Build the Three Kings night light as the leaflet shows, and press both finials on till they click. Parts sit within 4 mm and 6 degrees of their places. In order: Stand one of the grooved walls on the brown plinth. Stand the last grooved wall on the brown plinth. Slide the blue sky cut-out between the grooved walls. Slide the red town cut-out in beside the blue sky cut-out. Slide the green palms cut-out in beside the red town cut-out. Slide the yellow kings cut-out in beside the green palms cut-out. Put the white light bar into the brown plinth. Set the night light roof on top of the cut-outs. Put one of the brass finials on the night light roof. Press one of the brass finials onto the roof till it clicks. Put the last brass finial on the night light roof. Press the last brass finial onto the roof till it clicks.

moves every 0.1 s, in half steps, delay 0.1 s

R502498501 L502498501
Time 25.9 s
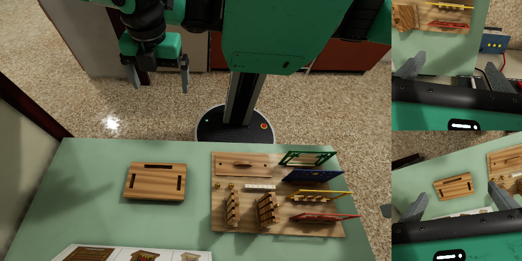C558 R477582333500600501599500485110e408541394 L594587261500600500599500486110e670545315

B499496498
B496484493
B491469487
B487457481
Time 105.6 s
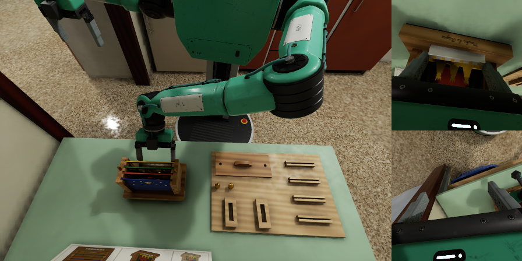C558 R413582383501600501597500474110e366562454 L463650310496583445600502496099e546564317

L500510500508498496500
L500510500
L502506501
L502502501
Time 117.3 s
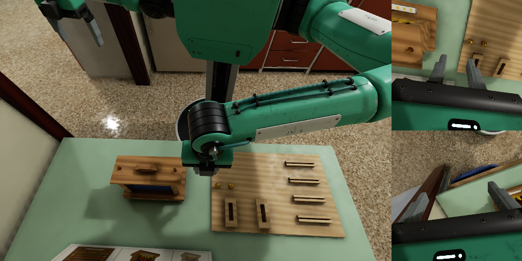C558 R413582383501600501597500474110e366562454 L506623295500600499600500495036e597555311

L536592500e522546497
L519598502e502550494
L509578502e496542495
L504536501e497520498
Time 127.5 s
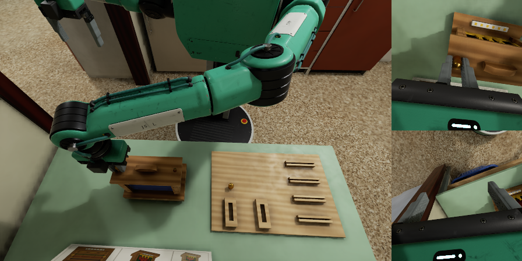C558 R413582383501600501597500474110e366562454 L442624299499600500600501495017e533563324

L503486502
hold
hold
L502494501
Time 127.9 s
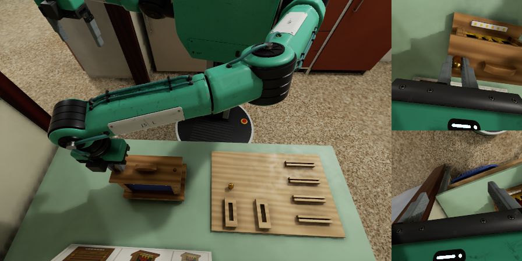C558 R413582383501600501597500474110e366562454 L442623299499600500600501495017e533562324

hold
L503496502
hold
L504498501
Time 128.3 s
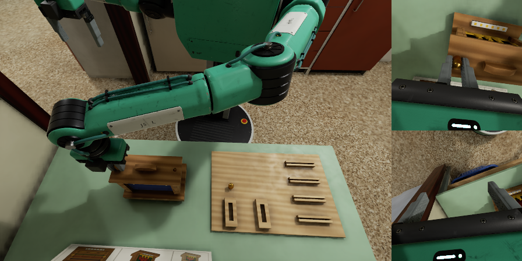C558 R413582383501600501597500474110e366562454 L442623299499600500600501495017e533562324

L503504502
L503508502
L503510502
L502506501500500500517
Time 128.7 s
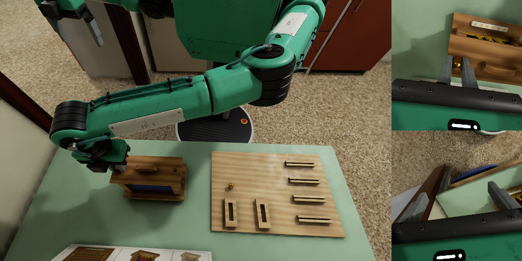C558 R413582383501600501597500474110e366562454 L442624299499600500600501495017e533563324

Le491500505
L503504502
hold
L503482502
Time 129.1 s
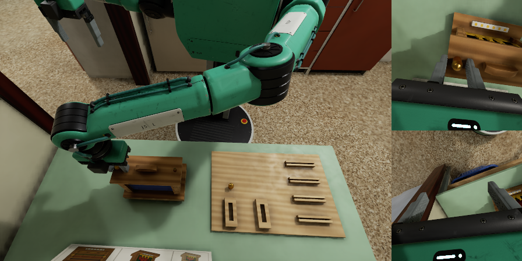C558 R413582383501600501597500474110e366562454 L442625299499600500600501495034e533563324

L502452501
L518434499
L548438500
L578460497e576466468
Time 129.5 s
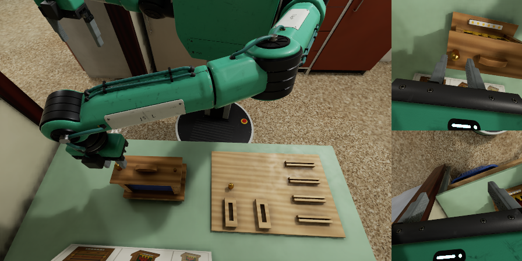C558 R412582383501600501597500474110e366562454 L444616299499600500600501495034e534559324

L602486496e598472462
L612506496
L614514497
L612516499
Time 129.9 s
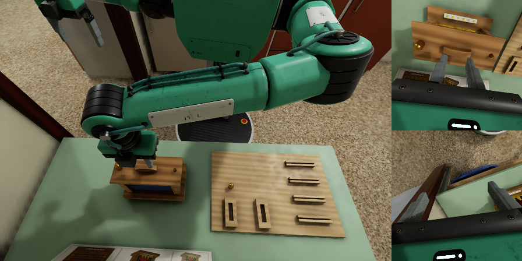C558 R413582383501600501597500474110e366562454 L465613297499600499600501495034e555553316

L614518497e606500481
L614518497e605500488
L614518497e602504493
L614518497501500498500e602508499
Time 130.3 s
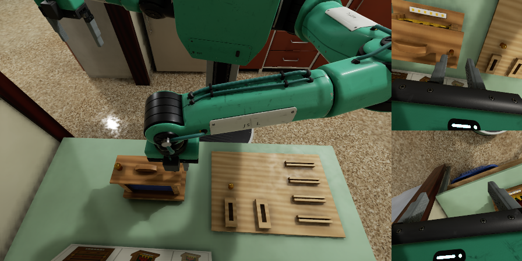C558 R413582383501600501597500474110e366562454 L485617296499600499600501495034e578552311

L612518496e600508505
L609524496501500498503e595514508
L606536497e590518512
L592554499
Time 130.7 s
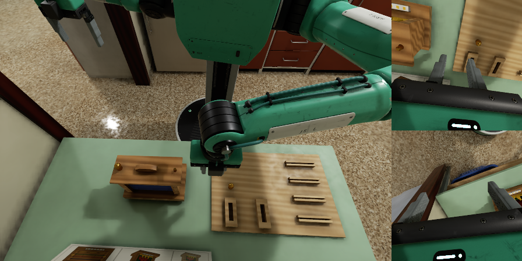C558 R413582383501600501597500474110e366562454 L511622295499600499600501495037e600554312

L577574499
L556594500
L533602500
L517584501e501542496
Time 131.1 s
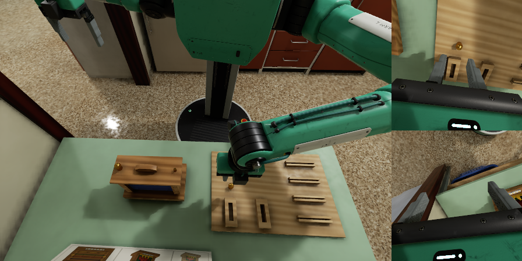C558 R413582383501600501597500474110e366562454 L525639294500600500600500495037e614562314

L506540502e497514498
L502508501500500500500
hold
hold
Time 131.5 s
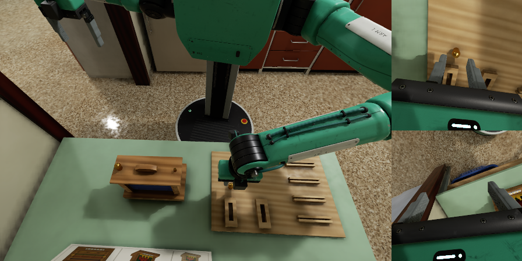C558 R413582383501600501597500474110e366562454 L526648294500600500600500495037e614567313

L502498501
hold
hold
L500498500
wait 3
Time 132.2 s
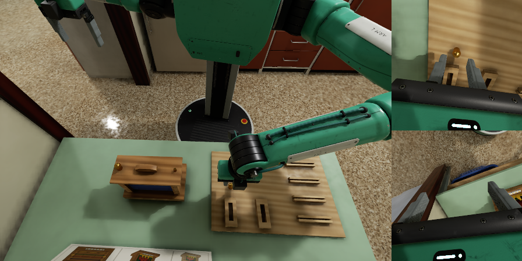C558 R413582383501600501597500474110e366562454 L526647294500600500600500495037e614567313

L502516501
L502534501
L502546501
L502544501
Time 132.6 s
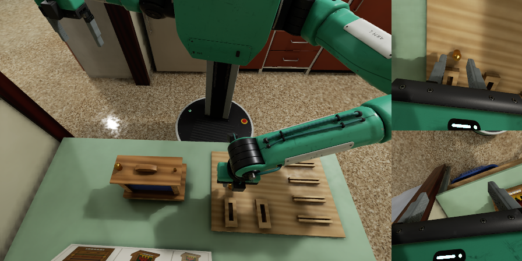C558 R413582383500600501597500474110e366562454 L526652294500600500600500495037e613569313

L502534501
L502524501
L502510501
hold
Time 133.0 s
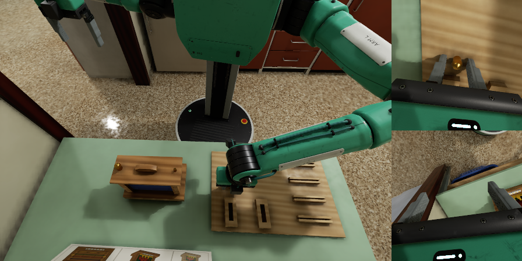C558 R413582383500600501597500474110e366562454 L526659294500600500600500495037e612573312

hold
L502498501500500500463
hold
hold
hold
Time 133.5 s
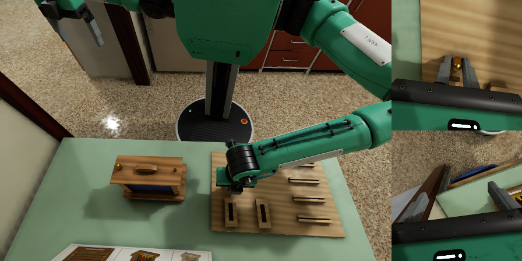C558 R413582383500600501597500474110e366562454 L526659294500600500600500495021e612573312

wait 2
L502484501
L502466501
L500434500e503466502
L496408502e502448504
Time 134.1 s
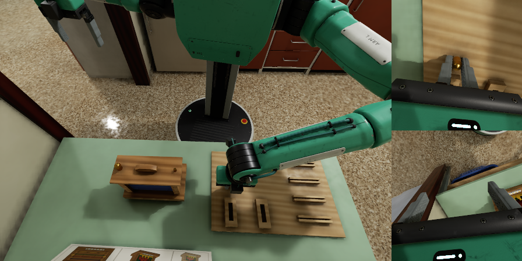C558 R413582383501600501597500474110e366562454 L526656294500600500600500495017e612572312

L475400503
L451410505
L429426506
L415438508
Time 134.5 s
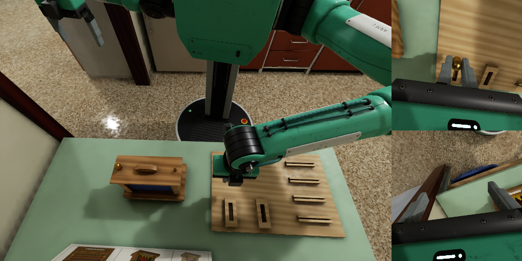C558 R413582383500600501597500474110e366562454 L520637294500600500600500495017e610562312

L410446508e416470490
L405444507
L405446507
L410450508
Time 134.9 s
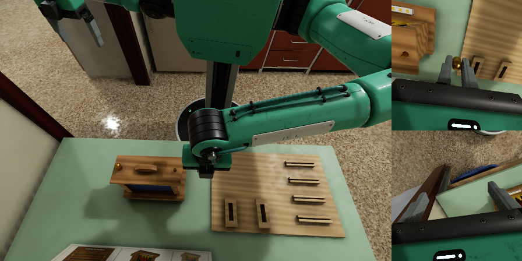C558 R413582383500600501597500474110e366562454 L501625296500600500600500495017e592556311

L421460507
L435472508
L464486505
Le483496502
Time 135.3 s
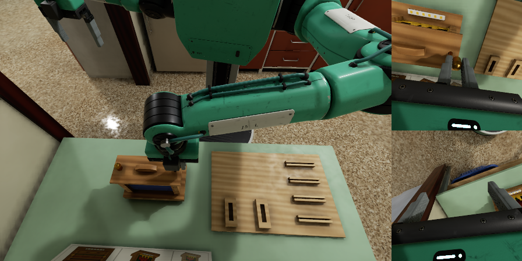C558 R413582383500600501597500474110e366562454 L484617297501600500600499495017e576554311

hold
hold
hold
hold
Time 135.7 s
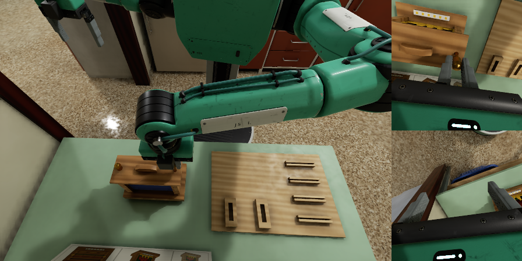C558 R413582383500600501597500474110e366562454 L482616298500600500600500495017e575553312

L503508500
L501518498499498502500
L501522498
L503518500
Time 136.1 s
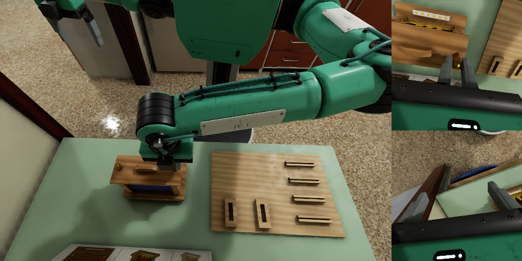C558 R413582383501600501597500474110e366562454 L482618297500600500600500496017e574554311

L504514501
L503514502
L502516501
L502514501500500500510
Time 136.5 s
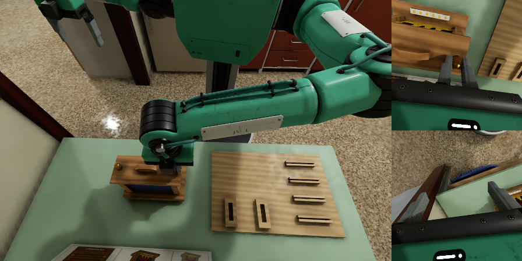C558 R413582383501600501597500474110e366562454 L482622297500600500600500496017e575556311

L502508501
hold
hold
L503492502
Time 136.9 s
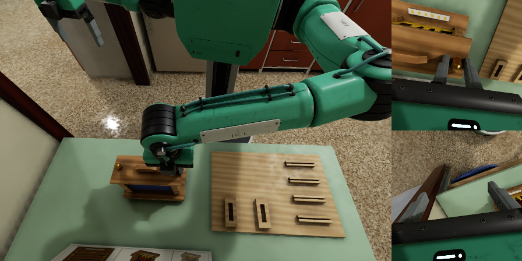C558 R413582383501600501597500474110e366562454 L482625297500600500600500496027e574558311

L503468502
L503448500e498472506
L503458500
L502482501
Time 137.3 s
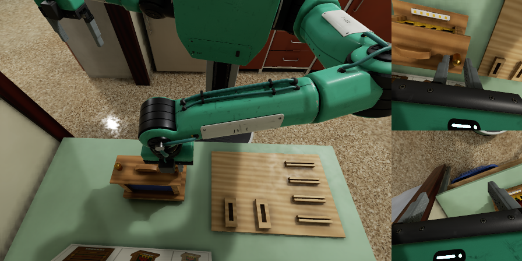C558 R413582383501600501597500474110e366562454 L482619297500600500600500496027e575555311

hold
L502498501500500500473
L503498502
hold
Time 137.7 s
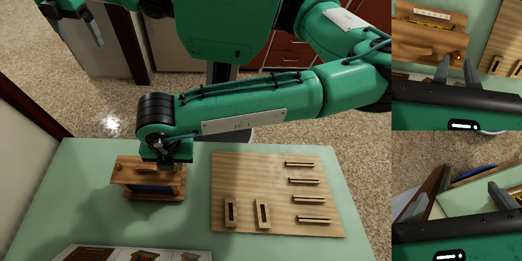C558 R413582383501600501597500474110e366562454 L482617297500600500600500496027e575553311

hold
L502500501
L502508501
L503518502
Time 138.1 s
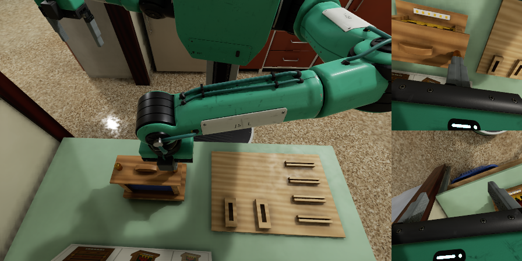C558 R413582383500600501597500474110e366562454 L482617297500600500600500496000e575553311

L503522502
L504530501
L503530500
L503528500501500498510
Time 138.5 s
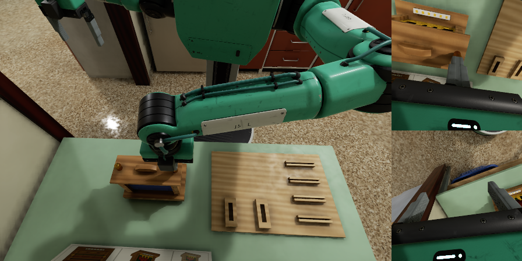C558 R413582383500600501597500474110e366562454 L482618297499600499600501496000e575554311

L502516501501500498507
L503504502501500498527
L503494502
L503496502
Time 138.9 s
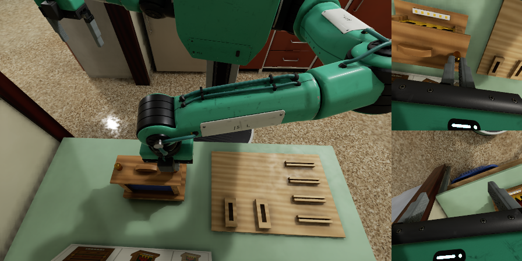C558 R413582383501600501597500474110e366562454 L482618297500600500600500496009e574554311

L503504502
L503518502
L503528502
L502528501
